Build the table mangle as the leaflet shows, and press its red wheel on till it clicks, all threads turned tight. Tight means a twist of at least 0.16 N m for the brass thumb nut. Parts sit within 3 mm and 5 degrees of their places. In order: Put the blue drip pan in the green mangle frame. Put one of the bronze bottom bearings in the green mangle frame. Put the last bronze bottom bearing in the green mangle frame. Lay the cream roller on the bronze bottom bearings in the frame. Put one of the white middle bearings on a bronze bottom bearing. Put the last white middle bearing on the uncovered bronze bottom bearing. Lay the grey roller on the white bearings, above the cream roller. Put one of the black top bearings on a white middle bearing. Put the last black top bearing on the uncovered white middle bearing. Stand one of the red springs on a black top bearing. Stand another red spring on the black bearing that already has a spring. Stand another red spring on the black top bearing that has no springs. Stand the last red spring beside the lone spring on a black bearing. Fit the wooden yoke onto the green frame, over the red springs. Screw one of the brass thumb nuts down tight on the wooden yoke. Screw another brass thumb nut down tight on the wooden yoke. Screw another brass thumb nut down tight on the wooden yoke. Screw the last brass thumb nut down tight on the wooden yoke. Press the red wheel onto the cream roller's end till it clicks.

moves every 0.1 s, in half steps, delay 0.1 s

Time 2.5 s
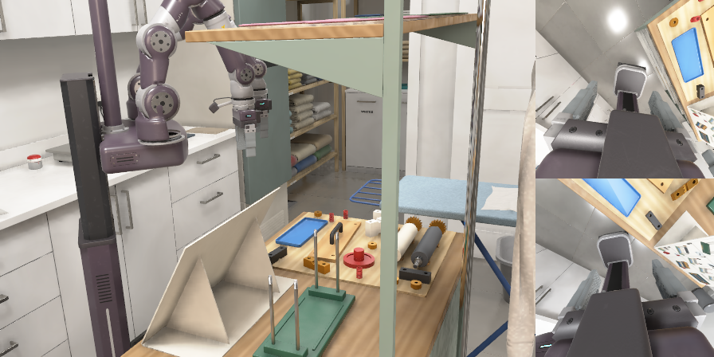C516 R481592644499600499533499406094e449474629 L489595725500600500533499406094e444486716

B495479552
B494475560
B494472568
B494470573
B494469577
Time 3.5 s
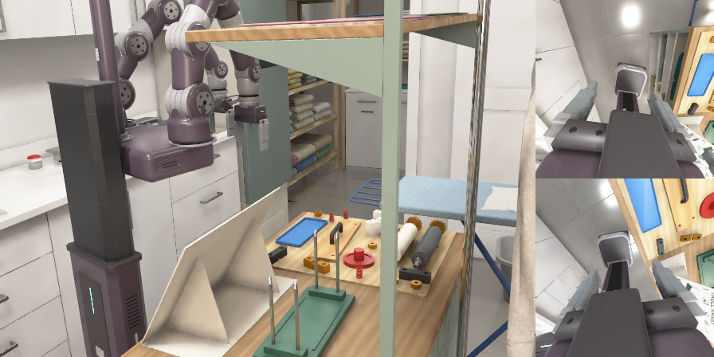C516 R486592659500600499575499434094e465474631 L453594733501600500575499434094e419486704

B494476561
B495479553
B496482543
B497487533
B498492521
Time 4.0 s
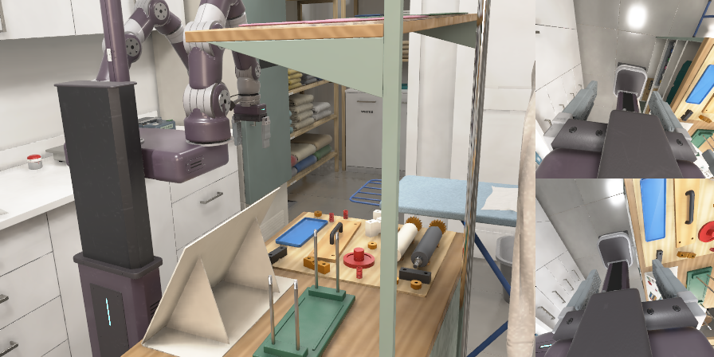C516 R485592665500600499587499451094e471474634 L438594731501600500587500450094e410486696

B499496510
hold
hold
hold
hold
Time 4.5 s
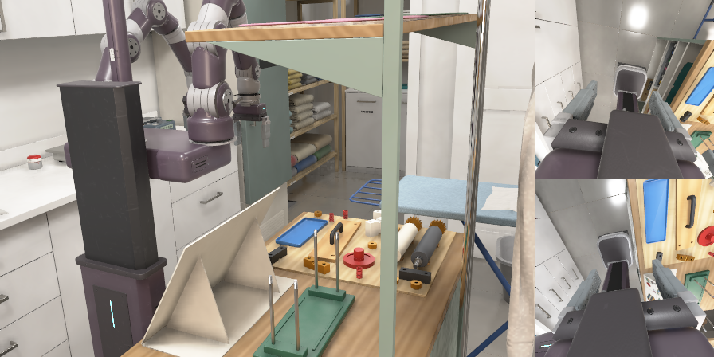C516 R485592666500600499588499453094e472474634 L436594731501600500588500453094e408486694

hold
R499500497 L499500497
R498510499e500512500 L498510499e500512500
R498524499e500526500 L498524499e500526500
R498536499e500538500 L498536499e500538500
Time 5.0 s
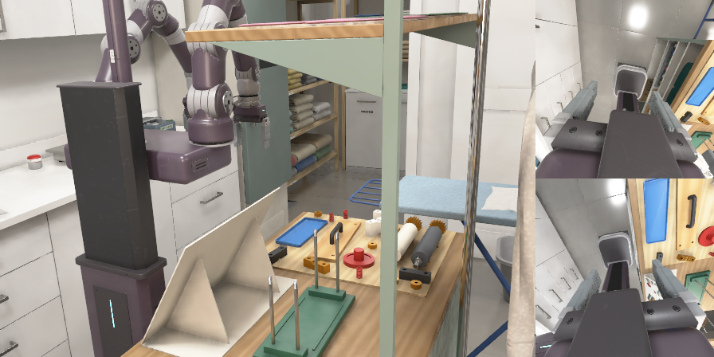C516 R485594666500600499588499453094e472475635 L436596731501600500588500453094e408487694

R499546497e502544504 L499544497e502544504
R499552497e505548510 L499552497e504548505
R500546500e503544507 L499546497e502546504
R500538500e500540500 L498540499e500542500
R499536497e499540497 L498536499e500540500
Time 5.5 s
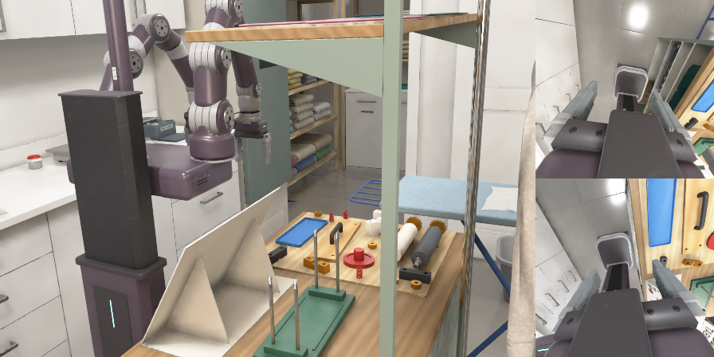C516 R485607666500600499588499453094e473487636 L436609731501600500588500453094e409498695

R498538496e498540499 L499536497e500540500
R498538499e500540500 L499536497e500540500
R498538499e500540500 L498538499e500542500
R498538499e500542500 L498540499e500542500
R498540499e500542500 L498540499e500542500
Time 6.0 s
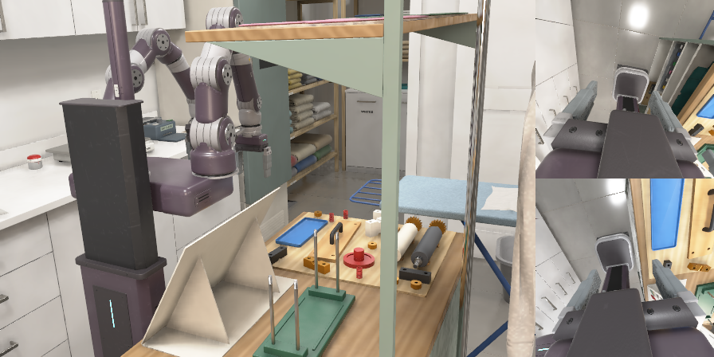C516 R485618666500600499588499453094e472498636 L436620731501600500588500453094e409509694

R499536497e498540496 L499534497e499540497
R499524497e497532489 L499524497e496532495
Re498516492
hold
hold
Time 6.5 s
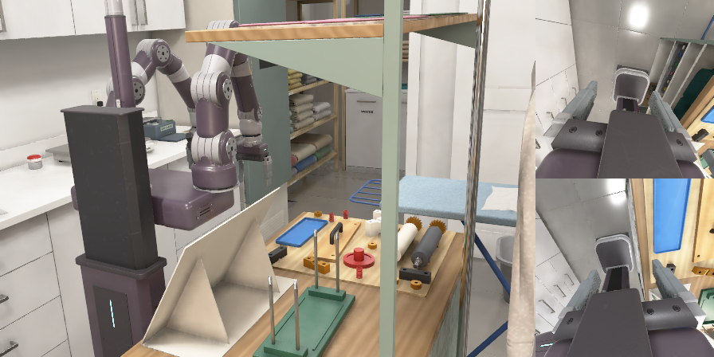C516 R485624666500600499588499453094e472506634 L436626731501600500588500453094e408518694

hold
hold
R510482492503504499500
R524462484505510499500
R548446470504522500500
